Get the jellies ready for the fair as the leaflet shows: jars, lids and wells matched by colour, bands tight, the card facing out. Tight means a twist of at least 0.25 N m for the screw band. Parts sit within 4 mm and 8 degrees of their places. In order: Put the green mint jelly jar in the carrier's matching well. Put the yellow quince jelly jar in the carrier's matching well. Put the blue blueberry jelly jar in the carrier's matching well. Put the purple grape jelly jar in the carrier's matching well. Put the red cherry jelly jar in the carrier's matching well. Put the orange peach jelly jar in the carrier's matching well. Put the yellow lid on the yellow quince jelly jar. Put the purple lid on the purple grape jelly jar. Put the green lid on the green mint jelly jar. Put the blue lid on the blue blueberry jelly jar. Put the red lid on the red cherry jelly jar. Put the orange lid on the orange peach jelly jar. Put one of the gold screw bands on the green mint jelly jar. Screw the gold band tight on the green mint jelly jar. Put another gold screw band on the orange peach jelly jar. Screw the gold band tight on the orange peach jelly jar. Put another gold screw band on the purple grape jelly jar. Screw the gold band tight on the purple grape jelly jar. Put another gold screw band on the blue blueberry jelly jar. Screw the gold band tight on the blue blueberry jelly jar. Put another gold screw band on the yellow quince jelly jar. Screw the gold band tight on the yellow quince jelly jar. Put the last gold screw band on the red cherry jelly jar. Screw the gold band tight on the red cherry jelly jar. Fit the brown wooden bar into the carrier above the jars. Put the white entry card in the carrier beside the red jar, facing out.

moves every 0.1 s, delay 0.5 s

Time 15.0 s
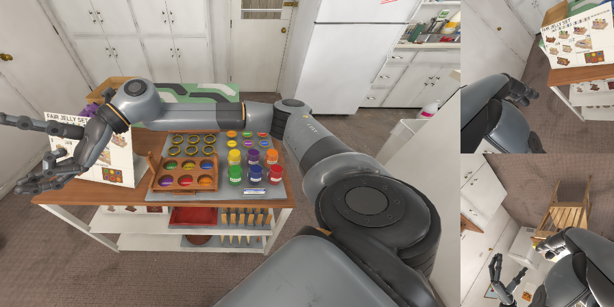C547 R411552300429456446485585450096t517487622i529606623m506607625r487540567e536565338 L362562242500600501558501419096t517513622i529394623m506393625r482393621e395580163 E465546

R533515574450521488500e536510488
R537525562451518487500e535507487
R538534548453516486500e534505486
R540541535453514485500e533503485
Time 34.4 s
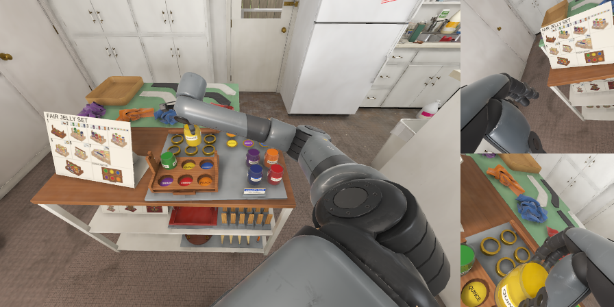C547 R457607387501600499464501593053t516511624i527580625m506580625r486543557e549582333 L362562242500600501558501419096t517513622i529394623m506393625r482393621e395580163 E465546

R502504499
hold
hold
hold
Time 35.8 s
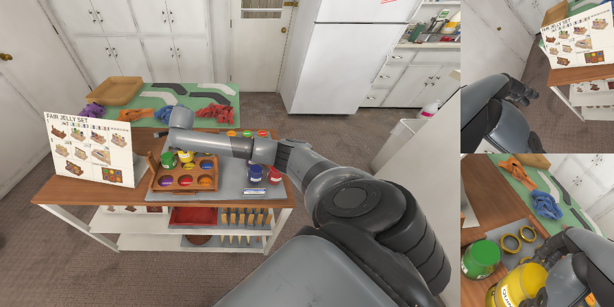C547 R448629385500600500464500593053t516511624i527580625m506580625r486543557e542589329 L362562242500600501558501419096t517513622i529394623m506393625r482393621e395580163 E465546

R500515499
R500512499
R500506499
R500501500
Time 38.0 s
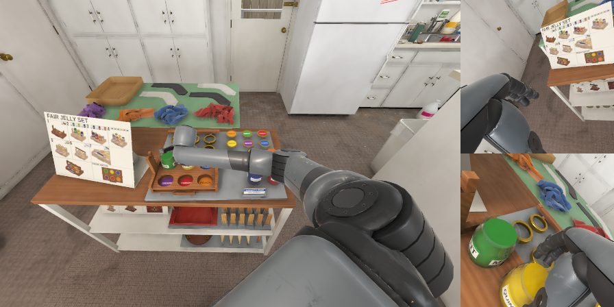C547 R448646385501600501464500593077t517500624i528593625m506593625r487540563e540595326 L362562242500600501558501419096t517513622i529394623m506393625r482393621e395580163 E465546

R517461497500483500500
R529464495499476500500
R539470492499471500500
R546481490499470500500
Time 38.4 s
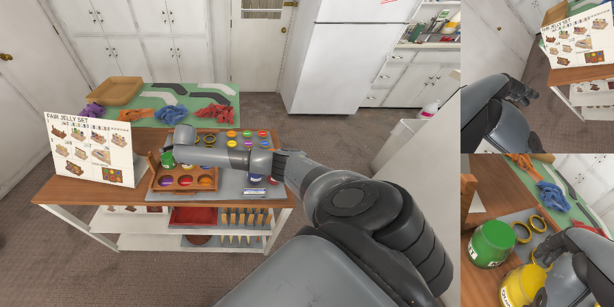C547 R448644385501600500464500593078t517499624i528593625m506593625r487540566e541594326 L362562242500600501558501419096t517513622i529394623m506393625r482393621e395580163 E465546

R550489489499470500500
R550496489499470500500
R550499489499470500500
R551500489499470500500
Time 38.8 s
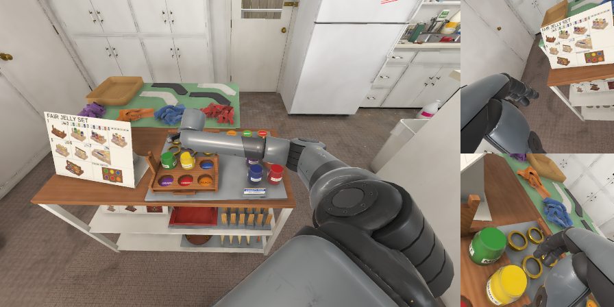C547 R455630384501600501443499582077t517500624i528593625m506593625r487540566e554587330 L362562242500600501558501419096t517513622i529394623m506393625r482393621e395580163 E465546

R552500490499470500500
R552502489498470500500
R550503489498470499500
R550505489499470500500
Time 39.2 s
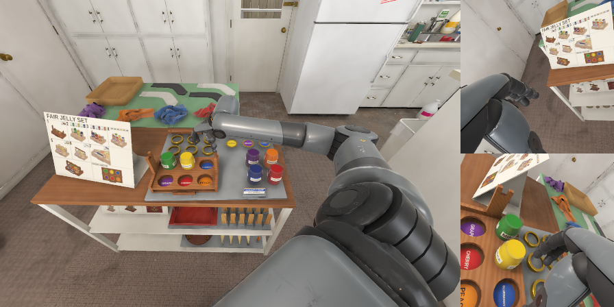C547 R475624379500600501413500549077t517500624i528593625m506593625r487540566e576574326 L361562242500600501558501419096t517513622i529394623m506393625r482393621e395580163 E465546

R549508489499470500500
R547513490498471500500
R543518491498472499500
R530521493499478499500
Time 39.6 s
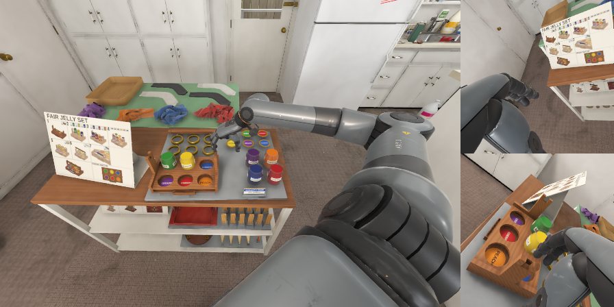C547 R497624374500600501400500506077t517500624i528593625m506593625r487540566e590562320 L362562242500600501558501419096t517513622i529394623m506393625r482393621e395580163 E465546

R516520496499485500500
R507512498499492500500
R502504499
hold
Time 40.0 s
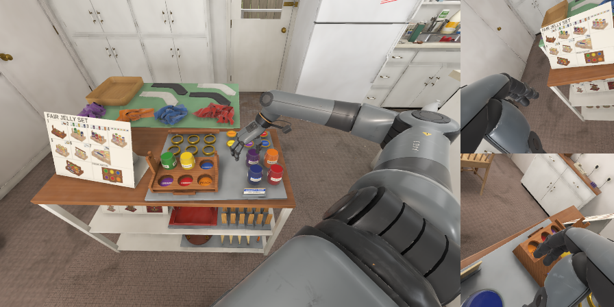C547 R518628370499600501407500462077t517500624i528593625m506593625r487540566e594559316 L362562242500600501558501419096t517513622i529394623m506393625r482393621e395580163 E465546

R500500500500500499500
hold
hold
hold
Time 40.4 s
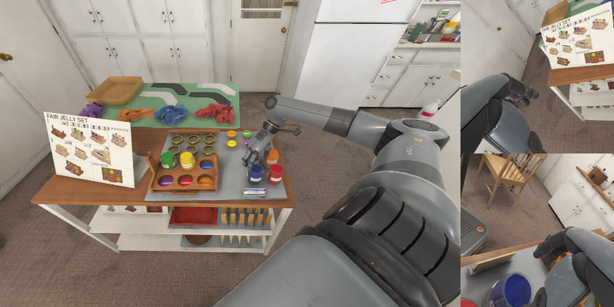C547 R527635368499600500419499441077t517500624i528593625m506593625r487540566e593564316 L362562242500600501558501419096t517513622i529394623m506393625r482393621e395580163 E465546

hold
R500506499
R501514500
R501522500
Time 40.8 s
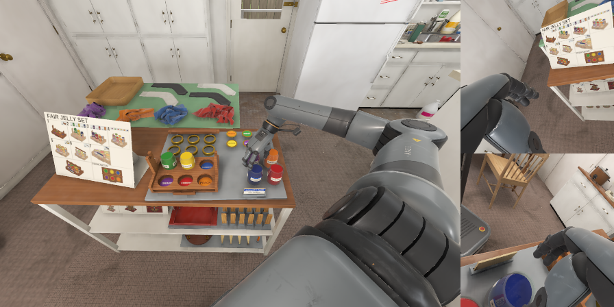C547 R527635368500600500419500441077t517500624i528593625m506593625r487540566e593564316 L362562242500600501558501419096t517513622i529394623m506393625r482393621e395580163 E465546

R500526501
R500524500
R500517500e496507502
R500508499
hold
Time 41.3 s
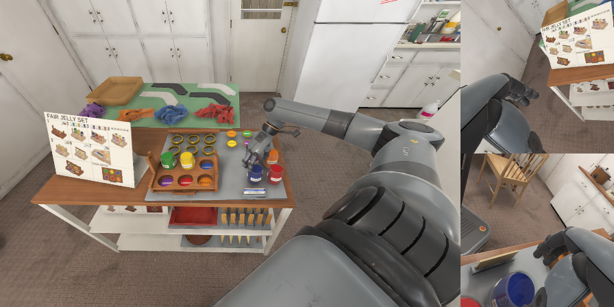C547 R527638368500600500419500441077t517500624i528593625m506593625r487540566e592566316 L362562242500600501558501419096t517513622i529394623m506393625r482393621e395580163 E465546

R500500500
hold
Rt500502500i500498500m500498500
Rt500505500i500496500m500495500
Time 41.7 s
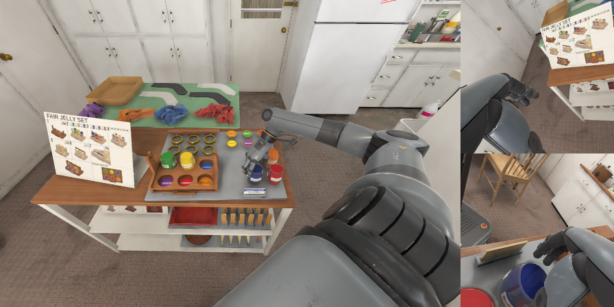C547 R527648368500600500419500441077t517500624i528593625m506593625r487540566e590571316 L362562242500600501558501419096t517513622i529394623m506393625r482393621e395580163 E465546

hold
Rt500504500i500496500m500495500
Rt500504500i500496500m500495500
Rt500504500i500496500m500495500
Rt500504500i500496500m500495500
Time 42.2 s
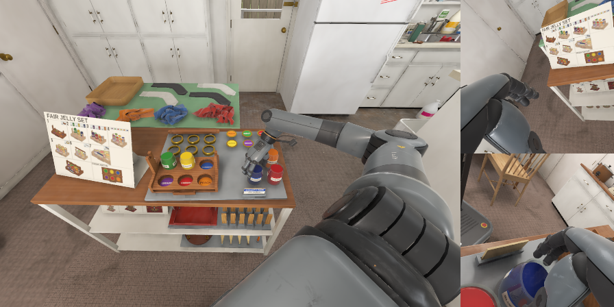C547 R527648368500600500419500441076t517501624i528593625m506593625r487540566e590571317 L362562242500600501558501419096t517513622i529394623m506393625r482393621e395580163 E465546

Rt500504500i500496500m500495500
Rt500504500i500496500m500495500
Rt500504500i500495500m500500499
Rt500499500i500495500
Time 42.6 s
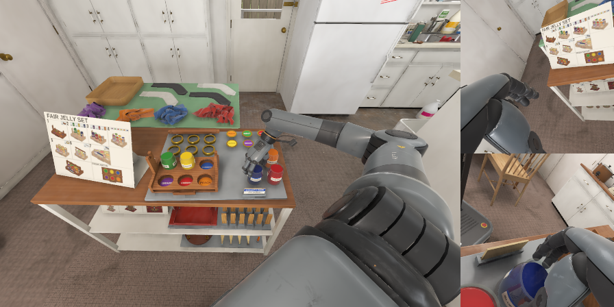C547 R527648368500600500419500441065t517506624i527588625m506586625r487540566e590571317 L362562242500600501558501419096t517513622i529394623m506393625r482393621e395580163 E465546

Rt500503500i500499500m500497499
Rt500511499i500496499m500492499r500500498
Rt501520498i499492499m500490499r500500497
Rt501522497i499490499m500489498r500500497
R500498500t501523497i499489499m500488498r500500497
R500495500r500500497
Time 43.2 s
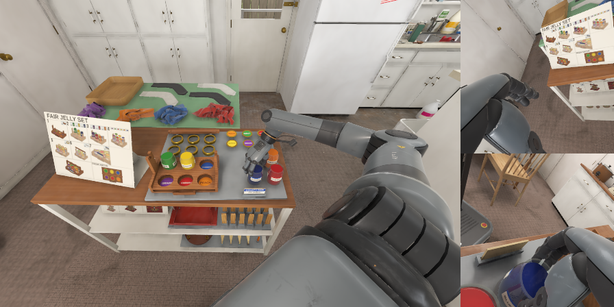C547 R527648368500600500419500441056t517510624i527581625m506582624r487540566e590571317 L362562242500600501558501419096t517513622i529394623m506393625r482393621e395580163 E465546

R500486500r500500497
R499475500500501500500t502522497r500500497
R499460500500508500500
R499449500500516500500r500501498
R498444501500521500500e514449490
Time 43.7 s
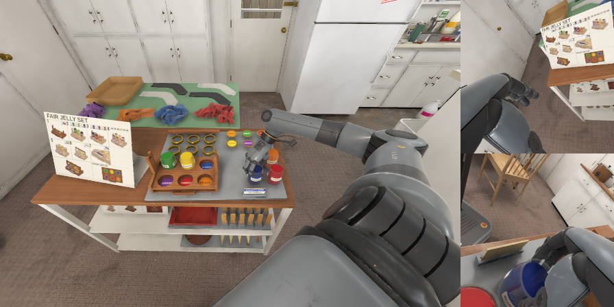C547 R527648368500600500419500441052t517512624i527580625m506581624r487540563e590571317 L362562242500600501558501419096t517513622i529394623m506393625r482393621e395580163 E465546

R495444502500523500500e508442490
R490444504500523500500t503522497m500488497r500501499e501440489
R484447504500523500500
R477450507500523500500
